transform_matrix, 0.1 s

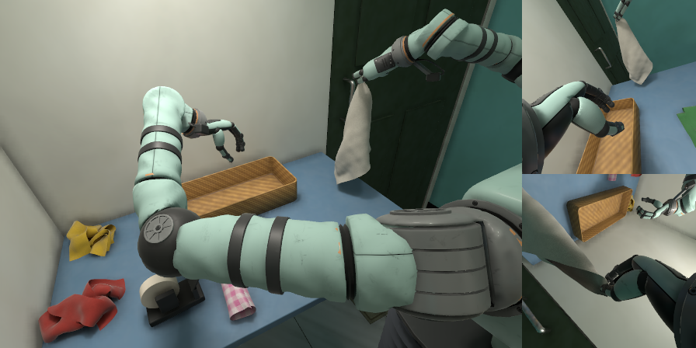R 554 -88 1153, 83 -34 -43, 26 93 -24, 0, tips 14 40 102, 17 49 104, 3 43 104. L 553 297 1040, -14 -28 -95, -54 82 -16, 30, tips 13 -18 104, 18 -61 105, 3 -60 105. Base. Camera -24 461 1370, 77 -30 -56, -41 -91 -8
right matrix: -0.485 0.261 0.835 0.554 -0.091 0.934 -0.344 -0.088 -0.870 -0.243 -0.429 1.153; gripper: 0.000; thumb: 0.014 0.040 0.102; index: 0.017 0.049 0.104; middle: 0.003 0.043 0.104
left matrix: -0.827 -0.543 -0.143 0.553 -0.492 0.823 -0.283 0.297 0.272 -0.164 -0.948 1.040; gripper: 0.030; thumb: 0.013 -0.018 0.104; index: 0.018 -0.061 0.105; middle: 0.003 -0.060 0.105
base: 0.000 0.000 0.000

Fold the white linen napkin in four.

right matrix: -0.470 0.144 0.871 0.547 -0.142 0.961 -0.236 -0.087 -0.871 -0.234 -0.431 1.152; thumb: 0.014 0.044 0.100; index: 0.017 0.045 0.103; middle: 0.004 0.042 0.103
left matrix: -0.817 -0.549 -0.177 0.557 -0.481 0.818 -0.314 0.280 0.317 -0.172 -0.933 1.041; thumb: 0.012 -0.018 0.105
